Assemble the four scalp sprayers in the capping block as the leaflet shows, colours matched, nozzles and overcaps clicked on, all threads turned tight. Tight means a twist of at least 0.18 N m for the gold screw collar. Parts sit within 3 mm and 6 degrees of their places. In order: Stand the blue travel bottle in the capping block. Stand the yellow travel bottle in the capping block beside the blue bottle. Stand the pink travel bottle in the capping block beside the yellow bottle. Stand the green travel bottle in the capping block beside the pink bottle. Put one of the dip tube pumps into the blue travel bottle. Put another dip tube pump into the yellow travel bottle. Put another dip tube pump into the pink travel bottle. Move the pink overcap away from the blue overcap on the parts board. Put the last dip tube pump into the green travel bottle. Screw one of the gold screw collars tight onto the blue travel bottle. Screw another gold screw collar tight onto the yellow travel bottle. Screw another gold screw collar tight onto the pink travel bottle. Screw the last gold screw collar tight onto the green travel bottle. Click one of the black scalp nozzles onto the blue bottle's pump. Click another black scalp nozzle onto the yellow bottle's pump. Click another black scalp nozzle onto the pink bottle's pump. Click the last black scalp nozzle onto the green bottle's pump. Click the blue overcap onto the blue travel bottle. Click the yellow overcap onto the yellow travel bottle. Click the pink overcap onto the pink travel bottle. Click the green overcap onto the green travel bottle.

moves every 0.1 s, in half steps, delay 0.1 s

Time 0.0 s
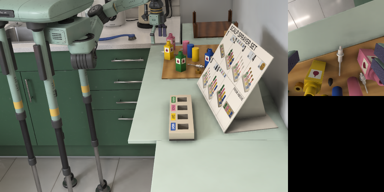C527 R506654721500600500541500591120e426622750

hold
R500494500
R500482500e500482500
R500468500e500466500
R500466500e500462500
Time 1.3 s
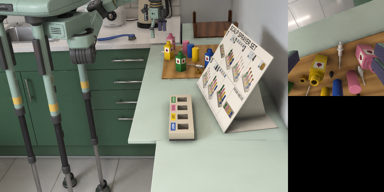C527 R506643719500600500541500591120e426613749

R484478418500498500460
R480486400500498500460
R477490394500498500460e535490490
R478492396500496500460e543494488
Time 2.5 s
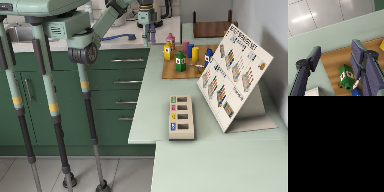C527 R493635657500600501536499593054e458607734

R479490394498498500500e570482435
R478490398498498500500e557472431
R478492396498498500500e550466426
R478492396498496500500e559480419
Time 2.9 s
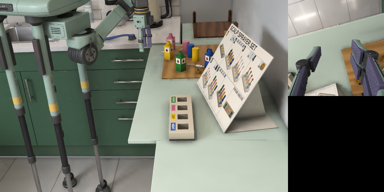C527 R489634638500600500534500594054e469603723

R480492398e560488412
R480492396498498500500e562498404
R480490396e551494400
R478492396498498500500e549502396
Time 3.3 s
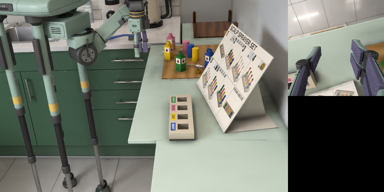C527 R484632617500600500532500595054e481599705

R480492398498496498500e541500395
R481492402e538510394
R483492414500498500500e524504406
R489496447e509500446
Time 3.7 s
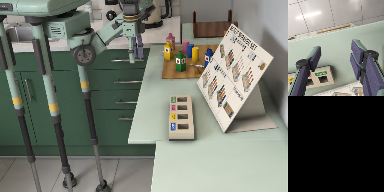C527 R479630594500600501531499595054e491600677

Re501498484
R502500502498500498500
hold
hold
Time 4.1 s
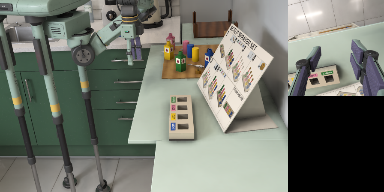C527 R479630591500600500530500595054e491599675

R500500500 B502498505
B504494515
B508488526
B511484536
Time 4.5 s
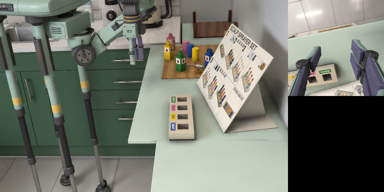C527 R483630593500600500527500596054e492599677

B514480546
B517476555
B520473562
B522471568
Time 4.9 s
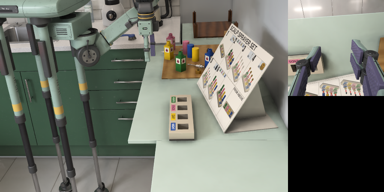C527 R499630601500600500512500599054e495599686

B524468574
B524467576
B526466581
B526467580
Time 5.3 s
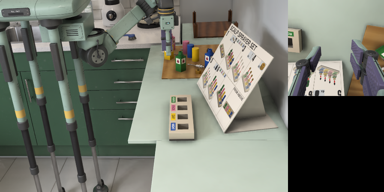C527 R519630616500600500490500599054e496599698

B526467580
B525467578
B523469573
B521472566
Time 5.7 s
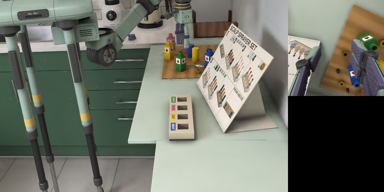C527 R534630635500600500470500595054e496599709

B519474561
B517477554
B514481544
B510485534
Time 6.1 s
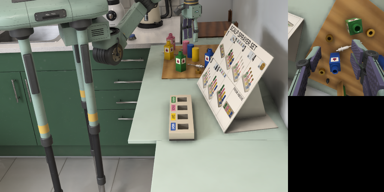C527 R545630654500600500453500588054e493599721

B506490523
B503494513
hold
hold
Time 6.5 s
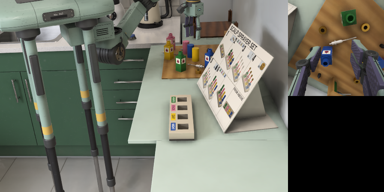C527 R547630659500600500449500586054e492599723

hold
hold
hold
R523516503
R548532507500498500500
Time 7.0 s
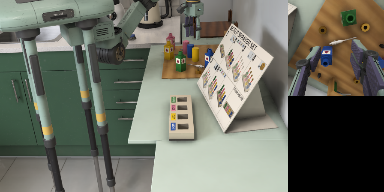C527 R547630658500600500449500586054e493600723

R569548509
R578552511500498500500
R569548509e534522486
R556538506500498497500
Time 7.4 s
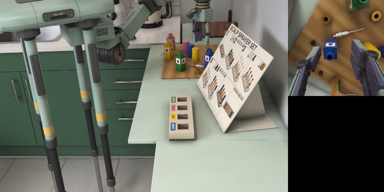C527 R561640660499600500448499585054e501605720

R532520505500498497500
hold
R502500501
hold
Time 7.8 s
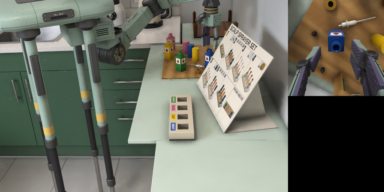C527 R567643661500600500447500585054e502607720

R500504500
R498520499
R498538499
R500552500
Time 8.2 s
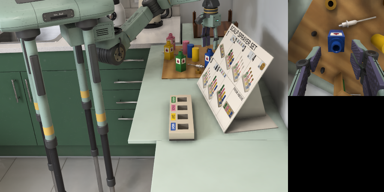C527 R567645661500600500447500585054e502607720

R500558500
R500552500e498518512
R500540500
R500530500
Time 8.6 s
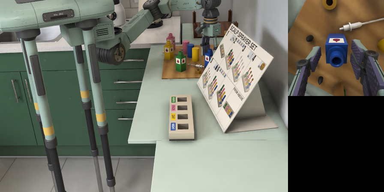C527 R567656661500600500447500585054e503612723

R498524499
hold
R500504500
hold
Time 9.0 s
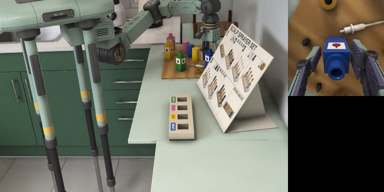C527 R567661661500600500447500585054e503614724

R502500501500500500460
R500500500500500500460
R500500500500500500460
R500500500500500500460
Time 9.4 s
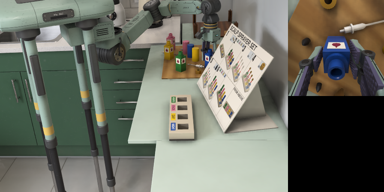C527 R567661661500600500447500585039e503615724

R500500500500500500461
hold
hold
hold
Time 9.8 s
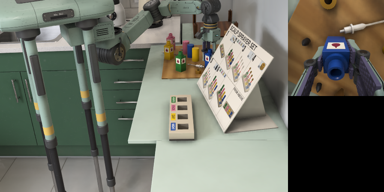C527 R567661661500600500447500585036e503615724

hold
hold
R500472500
R498442496
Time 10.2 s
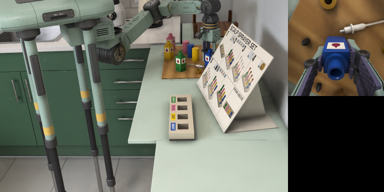C527 R567659661500600500447500585035e503614723

R488422483500502500500e498460480
R473420466500504500500e497456478
R456436442500508500500e501462476
R444462425500512500500e508472473
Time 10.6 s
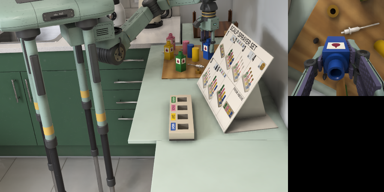C527 R563645656501600500449501586035e502608720

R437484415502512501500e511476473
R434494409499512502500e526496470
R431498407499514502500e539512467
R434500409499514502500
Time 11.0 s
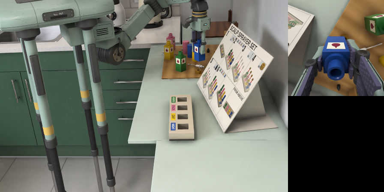C527 R548642636501600500458500591035e507604713

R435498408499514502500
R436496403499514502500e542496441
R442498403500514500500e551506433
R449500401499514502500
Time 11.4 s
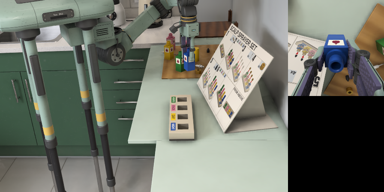C527 R535641616500600501467500595018e516603701

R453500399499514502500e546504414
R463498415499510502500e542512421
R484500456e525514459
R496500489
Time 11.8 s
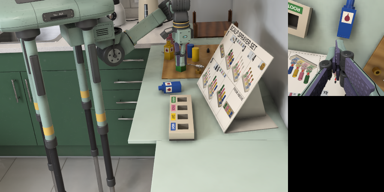C527 R527641600500600501474499597000e523604688

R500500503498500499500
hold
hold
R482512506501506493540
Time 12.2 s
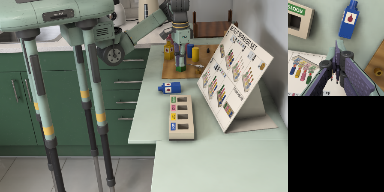C527 R527641600500600500474500597000e524605686

R463524511501512486540
R450530514501518480540
R446532516502520478540
R444536517503520477540
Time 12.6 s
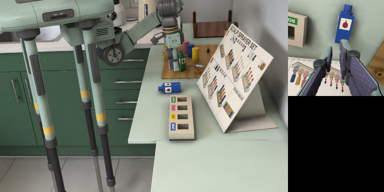C527 R520646602511599500484502599018e523604689

R445534515503518477532e500500497
R449532513503516480500e513514487
R460524512504512485500e512512484
R478514508503508492500
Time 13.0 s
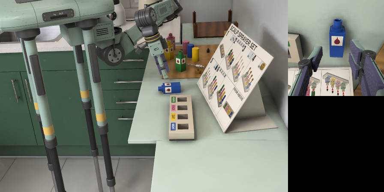C527 R508653605528596500497501600054e523605689

hold
R500500500
hold
R501504498500500500500
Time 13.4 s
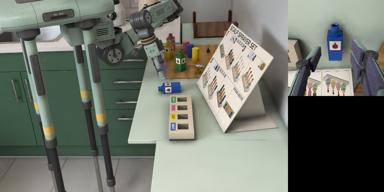C527 R507654606529596500499500600054e523605688

R504518498
R510534497
R514548498
R514552498
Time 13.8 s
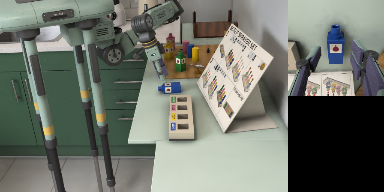C527 R509660605529596500499500600054e524608689

R513546500
R511534499
R507526501
R507520501
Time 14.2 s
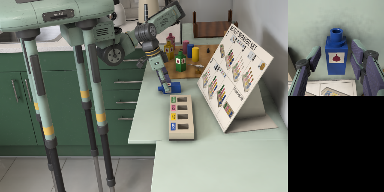C527 R511668605529596500499500600054e526611689

R504512501
hold
hold
R500500500500500500460
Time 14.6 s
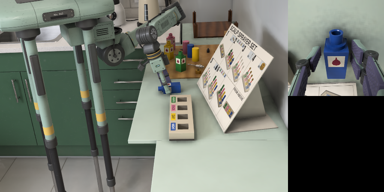C527 R511670605530596500499500600054e526612689

R500500500500500500460
R500500500500500500460
R500500500500500500460
R500500500500500500460
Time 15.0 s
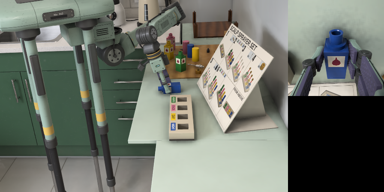C527 R511670605530596500499500600036e526612689

hold
hold
hold
hold
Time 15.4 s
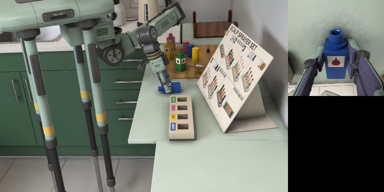C527 R511670605530596500499500600035e526612689

hold
R500472500
R501444496501504498500
R501422483505516494500
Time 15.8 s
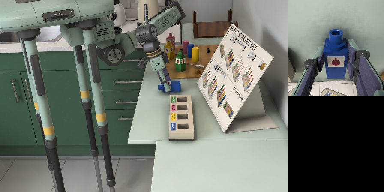C527 R512664605530595500500500600035e525610689

R503418467510532490500
R503436451518548484500
R506462441523558480500
R505480435526564477500
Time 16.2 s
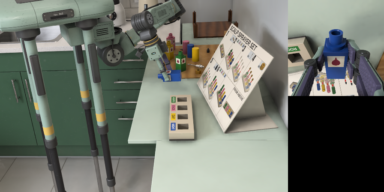C527 R512651596539592500530487595035e526603678

R507488434527564478500e500476429
R505494435529562477500e496476431
R505494435530562478500e495482429
R504496437533560478500e495488429
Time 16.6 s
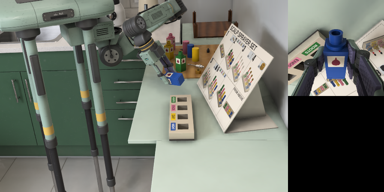C527 R513650584551586499560465572035e525600666

R507496437536558477500e504510421
R505496435539556477500e501512422
R505496435540554478500
R505494435543554475500
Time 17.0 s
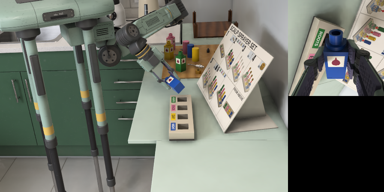C527 R515649569565576497575438523035e524599646

R504494437543552475500
R504496437547550476500e487506433
R505496435549548477500e487512433
R507496437549546477500
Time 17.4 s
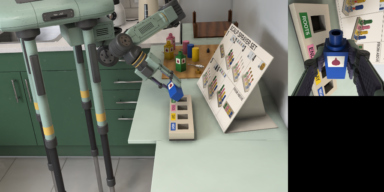C527 R516648555575566496563427475035e521599632

R505494435551544474500
R504494437553542475500e472500442
R504494437555540475500e476512440
R506496438555538475500
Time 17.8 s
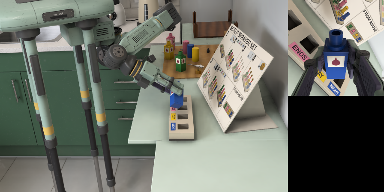C527 R517646542584554495536437432035e515599619

R505496435557536473500
R504494434558534475500
R505496435560532476500
R505498435561530474500
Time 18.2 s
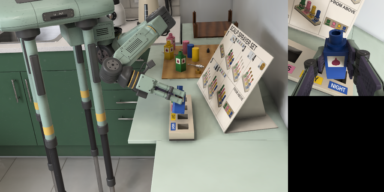C527 R518645528591540494508468405035e506599608

R504506440558526475500
R501524457542518482500e470512461
R503538477523510490500e484516475
R503528492
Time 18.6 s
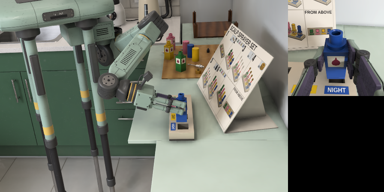C527 R518649519595529493493499400035e500602599

hold
hold
hold
R503512500
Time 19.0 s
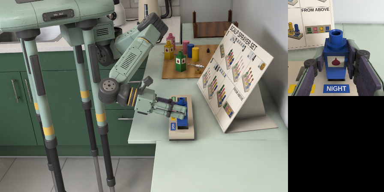C527 R519651519595529492492500400035e500603599

R504526501
R504536501
R501536498
R500532500
